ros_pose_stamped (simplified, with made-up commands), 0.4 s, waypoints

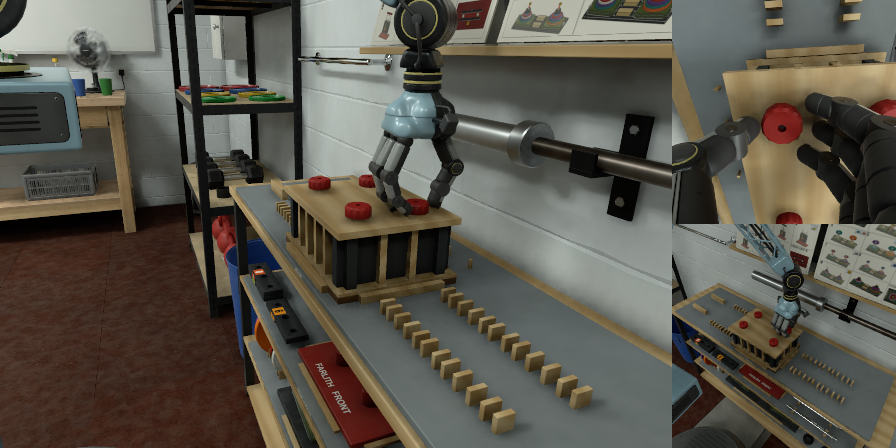R 676 -149 157, 1 1 -100, -98 22 -1, 53, tips 0 -37 176, 30 28 176, 0 40 179, -30 26 177. Camera 181 -800 389, 44 83 -33, 89 -46 1
pose: {position: {x: 0.6758, y: -0.1491, z: 0.1574}, orientation: {x: -0.626, y: 0.780, z: 0.003, w: 0.008}}
gripper: {position: 0.0532}
thumb: {thumb_x: 0.0000, thumb_y: -0.0369, thumb_z: 0.1757}
index: {index_x: 0.0303, index_y: 0.0284, index_z: 0.1764}
middle: {middle_x: 0.0000, middle_y: 0.0396, middle_z: 0.1788}
ring: {ring_x: -0.0303, ring_y: 0.0261, ring_z: 0.1765}

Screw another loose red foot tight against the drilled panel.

pose: {position: {x: 0.6761, y: -0.1492, z: 0.1640}, orientation: {x: -0.630, y: 0.776, z: 0.004, w: 0.008}}
gripper: {position: 0.0557}
thumb: {thumb_x: 0.0000, thumb_y: -0.0393, thumb_z: 0.1756}
index: {index_x: 0.0303, index_y: 0.0372, index_z: 0.1776}
middle: {middle_x: 0.0000, middle_y: 0.0395, middle_z: 0.1779}
ring: {ring_x: -0.0303, ring_y: 0.0374, ring_z: 0.1776}
